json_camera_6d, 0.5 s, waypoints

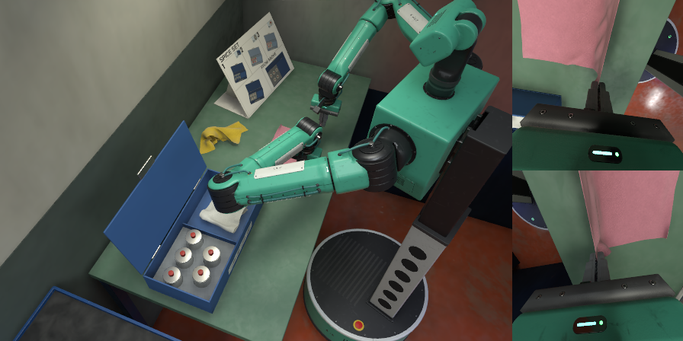R 270 -194 1652, -1 62 79, -93 -30 22, 2. L 169 -2 1501, -2 62 78, 93 30 -22, 2. Base. Camera 2135, -1 -62 -78
{"right": {"position": [0.270, -0.194, 1.652], "rotation": [-0.372, 0.729, -0.574, -0.928, -0.296, 0.225], "gripper": 0.002}, "left": {"position": [0.169, -0.002, 1.501], "rotation": [0.367, -0.726, 0.581, 0.930, 0.297, -0.216], "gripper": 0.002}, "base": [0.000, 0.000, 0.000]}

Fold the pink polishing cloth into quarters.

{"right": {"position": [0.220, -0.209, 1.667], "rotation": [-0.373, 0.730, -0.573, -0.921, -0.218, 0.322], "gripper": 0.000}, "left": {"position": [0.112, -0.019, 1.517], "rotation": [0.368, -0.726, 0.580, 0.924, 0.217, -0.315], "gripper": 0.000}, "base": [0.000, 0.000, 0.000]}
